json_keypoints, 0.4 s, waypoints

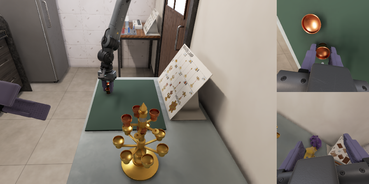R 398 -170 430, 89 42 -17, 38 -48 79, 94. L 54 400 35, 0 0 -100, 97 25 0, 32. Base. Camera 651 -263 597, -42 72 -55, 85 52 3
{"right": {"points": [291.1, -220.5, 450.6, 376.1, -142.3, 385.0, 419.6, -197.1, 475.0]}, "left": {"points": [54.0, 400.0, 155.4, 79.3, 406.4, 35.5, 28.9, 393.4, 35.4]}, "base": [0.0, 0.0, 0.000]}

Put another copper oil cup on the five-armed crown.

{"right": {"points": [291.2, -220.7, 450.1, 376.3, -142.3, 384.8, 419.5, -197.1, 474.9]}, "left": {"points": [128.6, 310.0, 227.5, 149.6, 315.4, 107.5, 107.8, 304.6, 107.5]}, "base": [0.0, -0.1, 0.000]}
